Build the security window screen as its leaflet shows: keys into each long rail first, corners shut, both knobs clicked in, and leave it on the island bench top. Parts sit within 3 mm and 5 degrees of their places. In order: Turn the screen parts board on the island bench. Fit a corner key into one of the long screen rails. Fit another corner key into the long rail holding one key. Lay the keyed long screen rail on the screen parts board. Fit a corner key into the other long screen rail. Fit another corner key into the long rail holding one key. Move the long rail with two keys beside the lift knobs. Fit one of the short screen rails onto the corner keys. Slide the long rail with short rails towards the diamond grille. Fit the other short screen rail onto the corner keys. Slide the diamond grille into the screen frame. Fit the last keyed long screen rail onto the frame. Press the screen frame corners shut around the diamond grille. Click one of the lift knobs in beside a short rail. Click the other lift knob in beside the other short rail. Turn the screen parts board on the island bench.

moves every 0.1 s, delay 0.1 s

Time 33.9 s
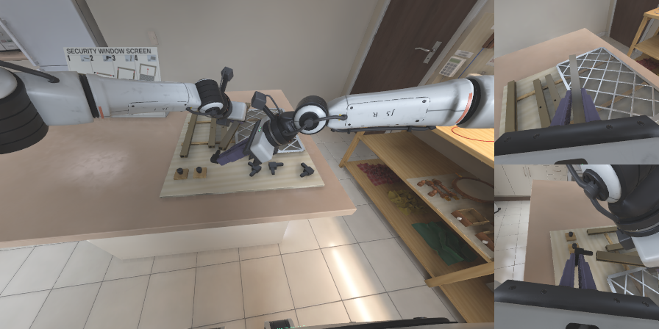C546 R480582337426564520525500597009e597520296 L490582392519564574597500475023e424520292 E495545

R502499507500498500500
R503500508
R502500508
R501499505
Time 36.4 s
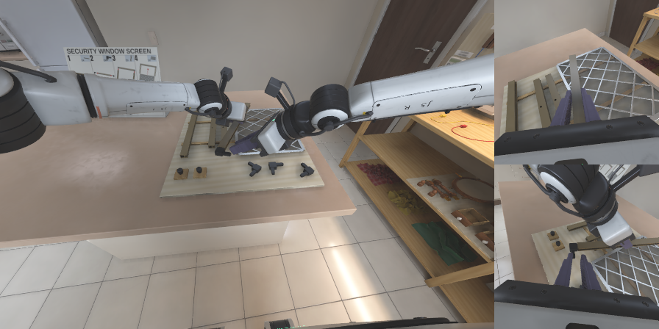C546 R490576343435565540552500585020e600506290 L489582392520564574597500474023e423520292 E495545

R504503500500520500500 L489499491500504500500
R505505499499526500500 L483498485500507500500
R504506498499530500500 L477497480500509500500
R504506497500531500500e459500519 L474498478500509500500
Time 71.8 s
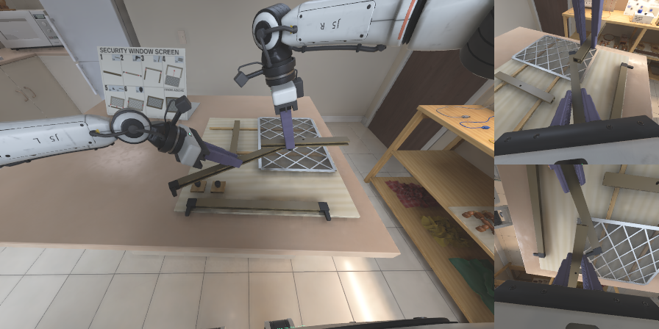C546 R532573342528596491517504599023e570500298 L492584338571563530547487413023e385530272 E495545

R519497479500530498500e517492493
R518498479500530497500
R517498478500530497500
R518499479500530498500
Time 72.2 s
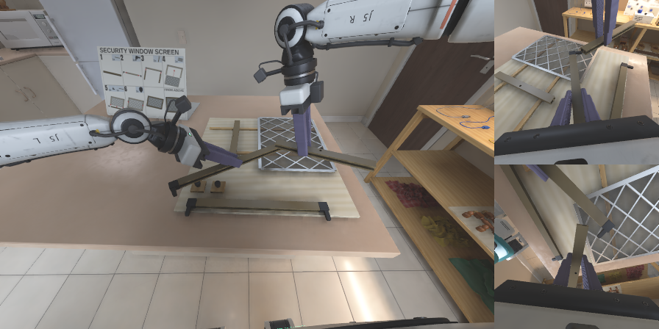C546 R539572334525595481555502584023e577498295 L492584338571563530547487413023e385530272 E495545

R518505480500530498500
R515513482500527498500
R506521493500516499500
R498525505500506500500e496509508
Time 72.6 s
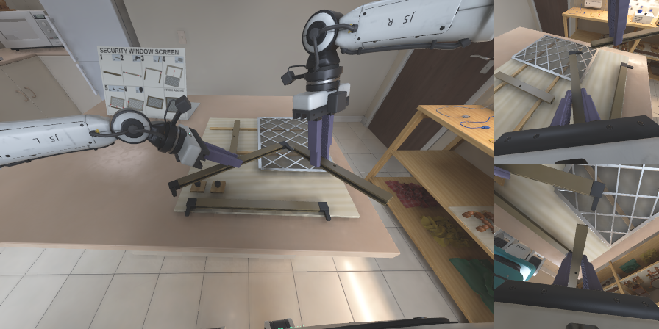C546 R547574325517595472585500552023e587497291 L492584338571563530548487413023e385530272 E495545

R494518511
R494508512
R496502508
hold
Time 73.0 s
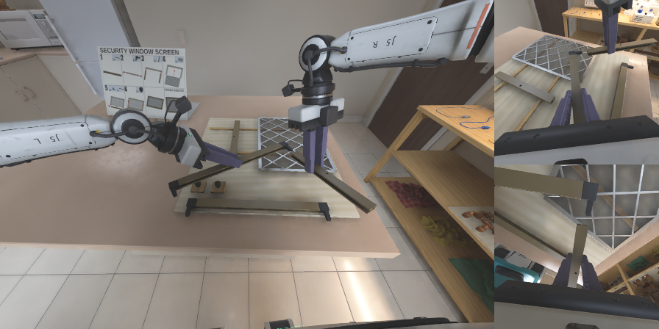C546 R545582328515594471588500547023e585501294 L492585338571563530548487413023e385530272 E495545

hold
hold
hold
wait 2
R499500503500499499500
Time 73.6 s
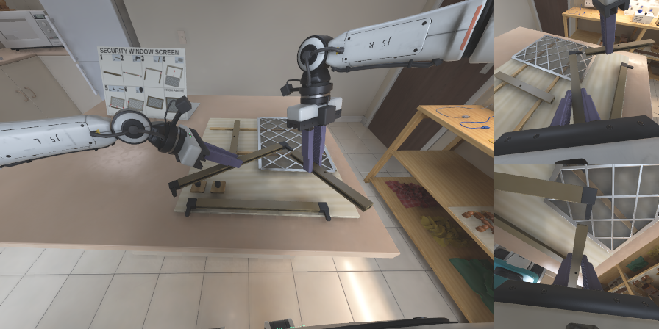C546 R545582329515595471588500548023e584501295 L492584338571563530548487413023e385530272 E495545

R499500506
R499500506
R498501506500499500500
R497501506
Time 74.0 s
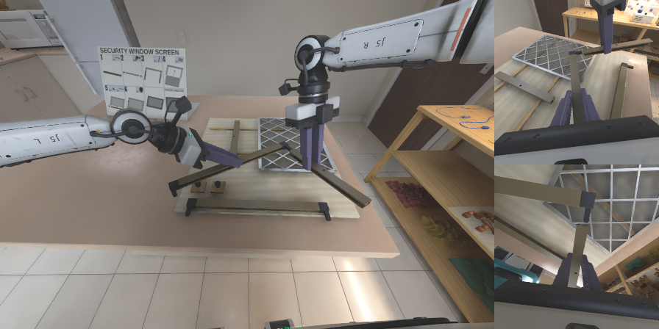C546 R545582331516594472588499548023e582502296 L492585338571563530548487413023e386530272 E495545

R497500505
R498500503
hold
hold
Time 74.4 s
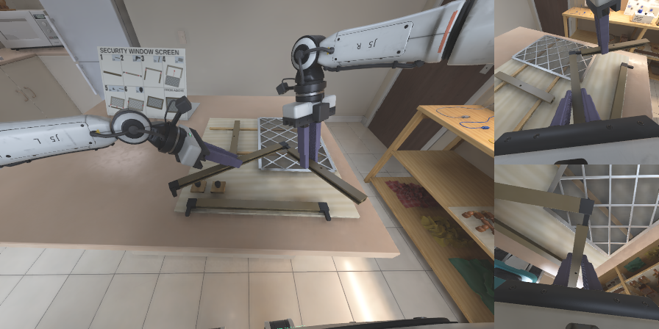C546 R544583333517594472587499549023e580503297 L492585338571563530548487413023e385530272 E495545

R498501505
R495501510
R494502511
R495502509501500500500
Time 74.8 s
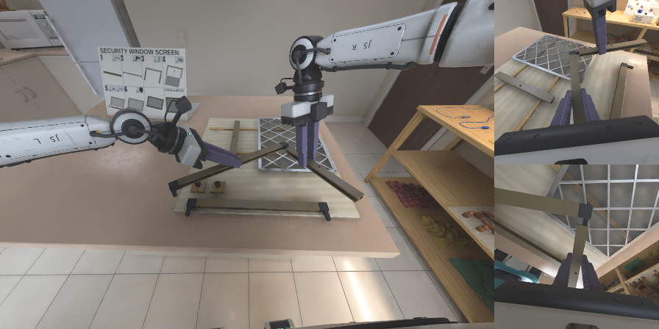C546 R543583335516594472587500549023e578504298 L492584338571563530548488413023e385530272 E495545

R498504505505500502500
R499507502508500504500
R500506500507500505500e522500493
R500505500506500504517e519504496
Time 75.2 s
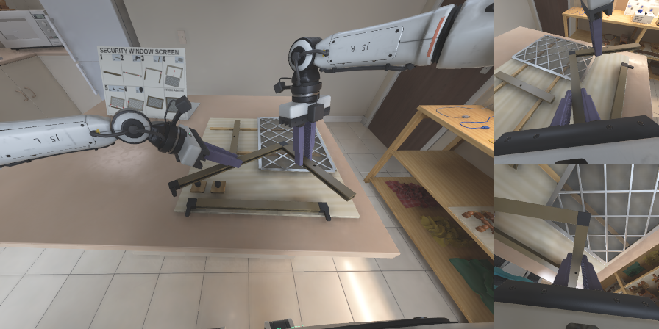C546 R541585338514597478587499549023e580504297 L492585338571563530548487413023e386530272 E495545

hold
hold
L500499500499501499500
L500499500
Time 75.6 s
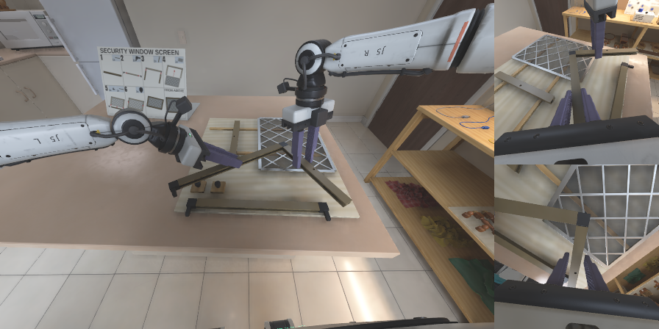C546 R541586338510598483587499549040e585505296 L492585338571564530548488413023e386530272 E495545

hold
hold
hold
hold
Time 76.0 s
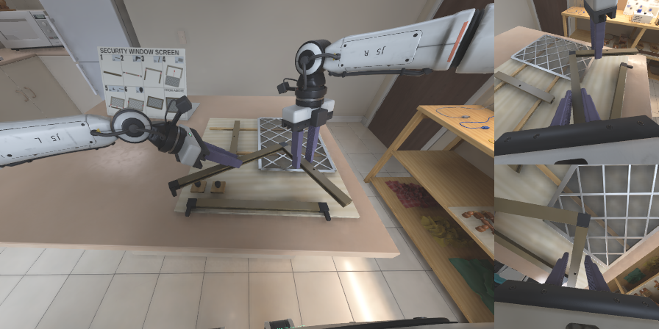C546 R541586338510598483587499549040e585505296 L492585338571564529547487413023e386530272 E495545

R500490501
R498481502501500500500
R489476508505502501500
R479478516510505502496 L498499502500499499500
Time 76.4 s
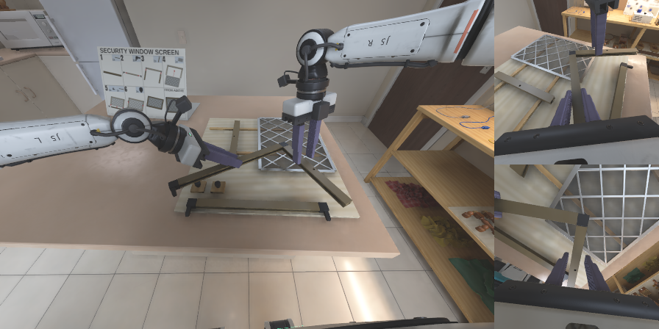C546 R540581339510598484587499549040e585503296 L492585338571564529547487413023e386530272 E495545

R470489523516507504500 L488499511500494499500
R465501526519509505500 L476500521500487499500e495488493
R463507527520510505500 L467499529500482500500e494483491
R463508527521509505500 L460499534500479500500e494486491
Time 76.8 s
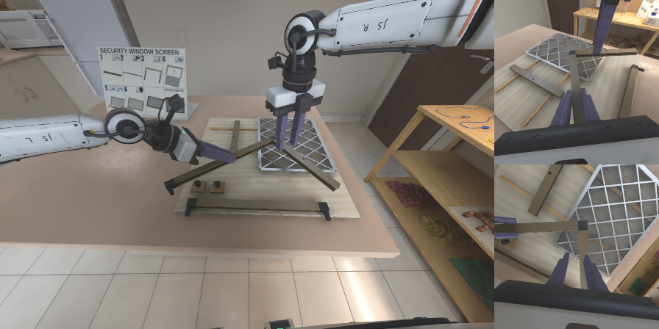C546 R527577349503600508593494537036e581499295 L485585344567563539559487420023e384528270 E495545

R463508528522509505500 L457499537500478500500e496488493
R463508528521509505500 L457499537500477499500e499489496
R463508527521509506500 L456499537500477499500e500493498
R464507527522510506500e471502505 L456499536500477500500e501498501
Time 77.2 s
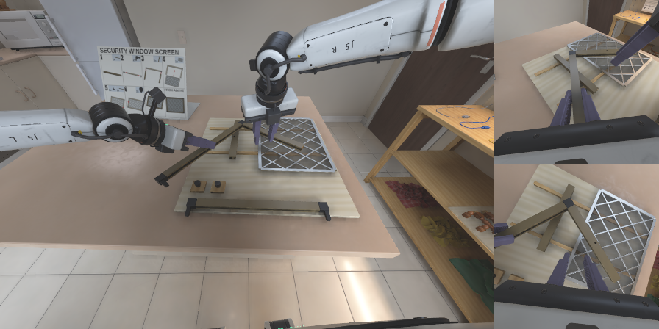C546 R510581361500593538597492521036e572496295 L466584360550563559582487445023e383522267 E495545

R465506527521510505500e469510508 L456499536500477500500e502502503
R466506526520508505500e469516509 L457499535501477499500e503505506
R469505523519507505500e469516507 L460500532501479499500e505505507
R474504519516507504500e472517506 L464499528500482500500
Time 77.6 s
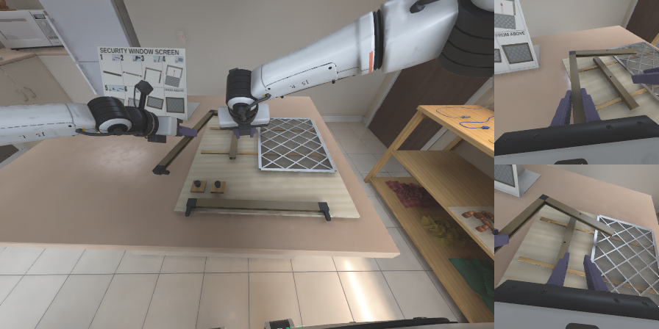C546 R495584372500577564600496506036e558500298 L446584376526564573596487477023e384522269 E495545

R480503515513506503500e479520507 L471499523500485500500
R484502511510504503500 L478499517501489500500
R492501506506502502500 L488500509501494500500
R498500502
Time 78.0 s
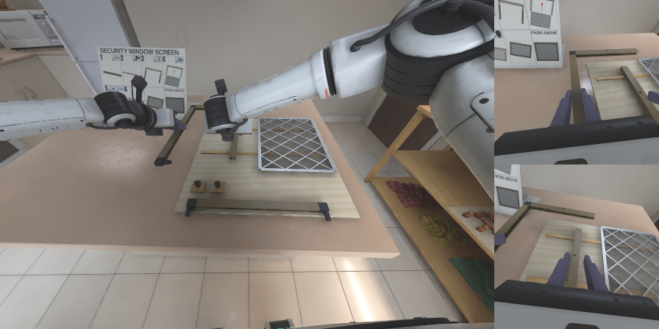C546 R486585378502565576600500497036e547508300 L434585385511564576599487497023e387523272 E495545

hold
hold
R500500500
hold
R500504504
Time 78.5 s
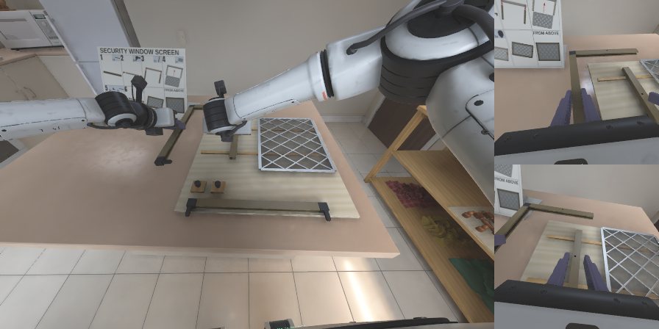C546 R486585378502564577600500498036e547508301 L434585385510564576599487497023e387523272 E495545

R501513510
R501519515
R500520516e498524507
R501517513e501524507
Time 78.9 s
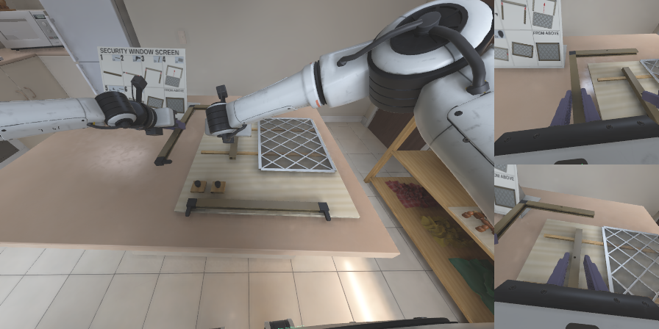C546 R487590382502564576600500498036e546512302 L434585385510564576599487497023e387523272 E495545

R502513510e500516504
R500508506e498509502
Re499504501
R500500500
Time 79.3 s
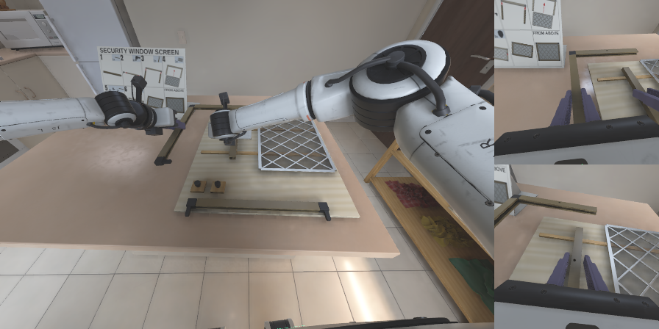C546 R487596387502564576600500497036e546520304 L434584385510564576599487497023e387523272 E495545

hold
R500499500500500500464
hold
hold
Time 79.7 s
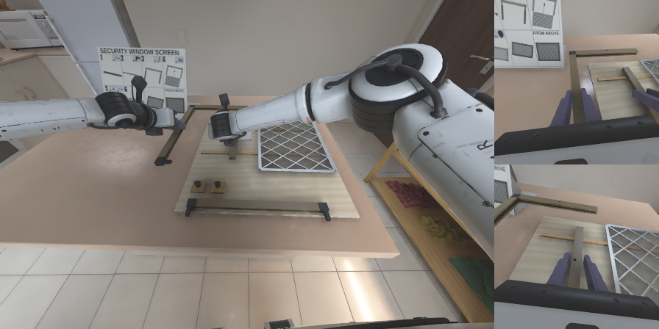C546 R487596387502564576600500498036e546520304 L434585385510564576599487497023e387523272 E495545

R500500500
hold
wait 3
R500487499500499500500 L498499499
R499474496500497499500 L497499497
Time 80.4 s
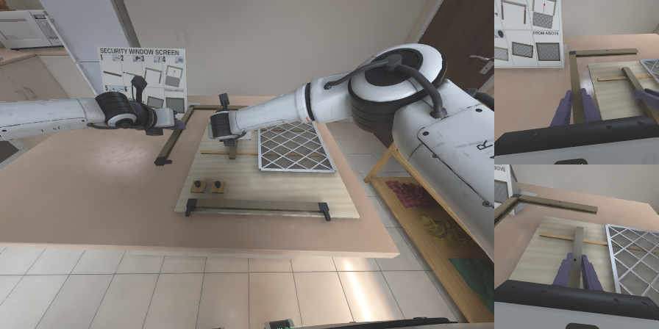C546 R487596387502564577600500498023e546520304 L434585385511564576599487497023e387523272 E495545

R495471485499487499500 L497499496
R490478472498476499500 L497499496
R488485466498470498500 L496499496
R488492464498469498500e538483493 L495499496
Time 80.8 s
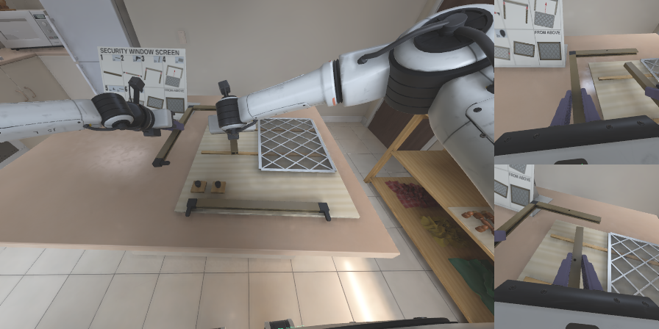C546 R485586380488565575599499517023e556511303 L433585383511564576599487497023e386523271 E495545

R488496463497469498500e534486492 L495499496
R488496462497469498500e530488491 L495499496
R489496462497469498500e525488491 L496499496
R490497462497470498500e524497494 L496500496
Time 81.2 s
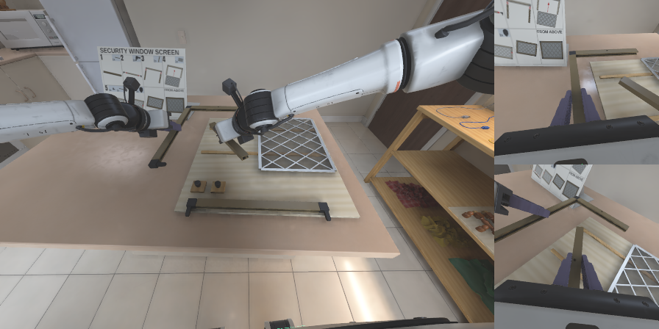C546 R479582362455569557576497564023e574503298 L431584381511564576599487497023e383523269 E495545

R491496464498472498500e523505497 L497500497
R491496466498474499500e524518501 L497500497
R491496466498473499500e524531505 L497499497
R492497463497471499500 L497499498
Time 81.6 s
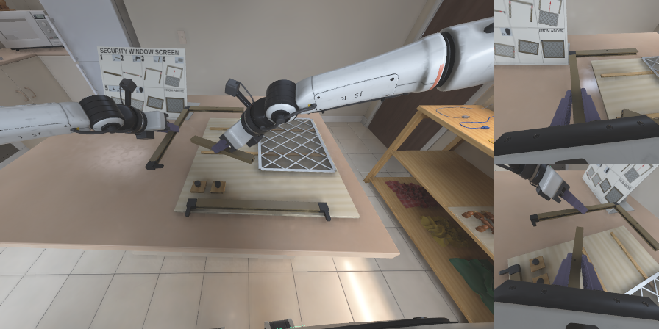C546 R476581349440571536548497587023e581506298 L430585380511564576599487497023e383523268 E495545

R491496464497472499500 L498499498
R488497469498476499500 L498499498
R485499478499483499500 L498499498
R484501489499491500500 L498500499
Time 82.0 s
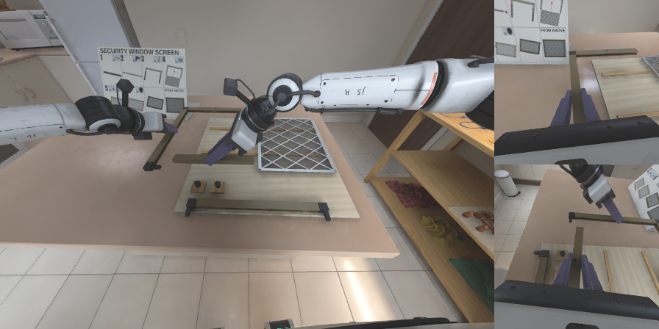C546 R471579333433574505507500600023e584520302 L428585379510564576599487497023e381523266 E495545

R488502497 L499500499
R494501500500500500500
hold
hold
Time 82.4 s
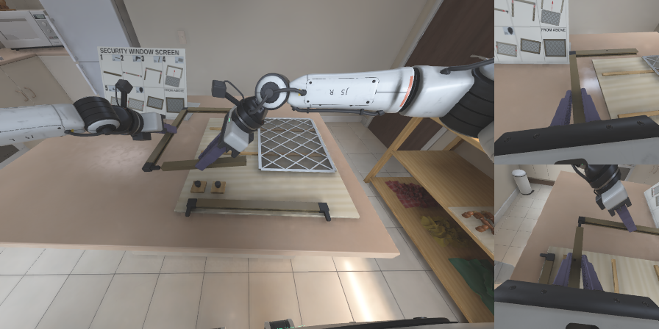C546 R466580331433574501502500600023e581521303 L428585379511564576599487497023e381523266 E495545

L500499500
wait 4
R497501500500501500500
R494502500500502500500
R492501500
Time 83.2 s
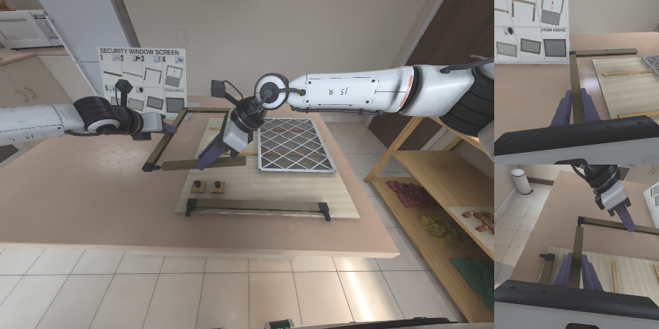C546 R466580331433574502503500600023e581521303 L428585379510564576599487497023e381523266 E495545

R493501500 L500499500501500499500
R496501500
hold
hold
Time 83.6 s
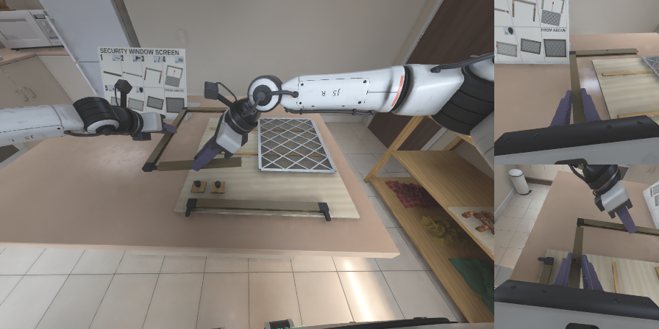C546 R463581331433574503504500600023e578521303 L428585379511563577599487497023e381524266 E495545

hold
hold
R494500500
R488501500501501500500
R486501500
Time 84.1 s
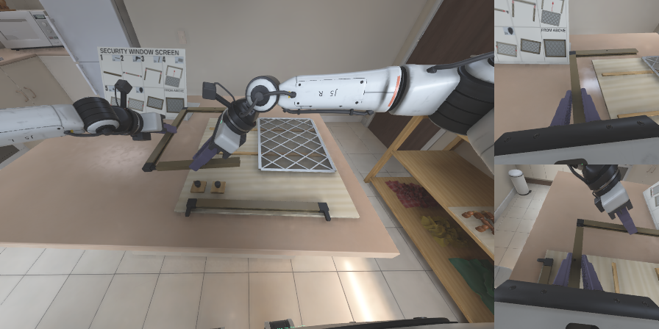C546 R461581331433574503505500600023e577521304 L428585379511563577599487497023e381524266 E495545

R489501500
R494504500500500504500
R499508500501500508500
R501508500501500509500
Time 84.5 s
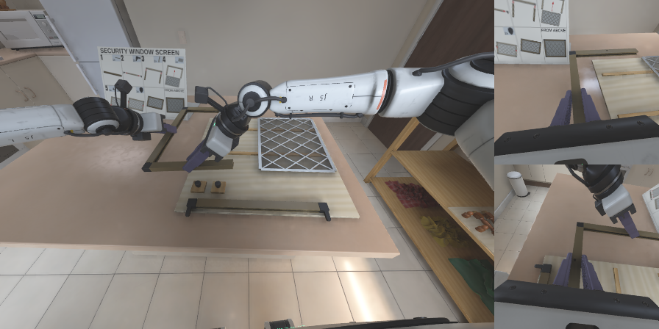C546 R458583331430571504505499600023e574522304 L428585379511563577599487497023e381524266 E495545

R501507500500500507517
R500504500500500504500
hold
hold
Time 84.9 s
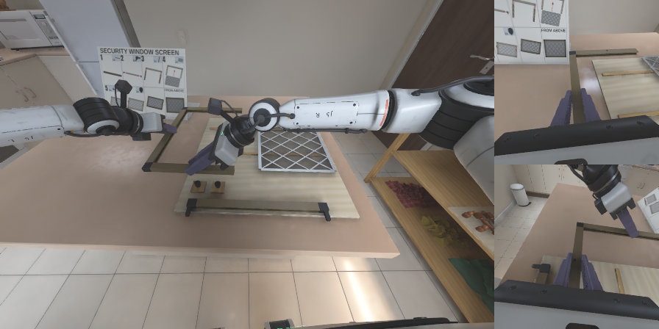C546 R458585331424565504505499600023e579528304 L428585379511563577599487497023e381524266 E495545

hold
hold
hold
hold
R507488500
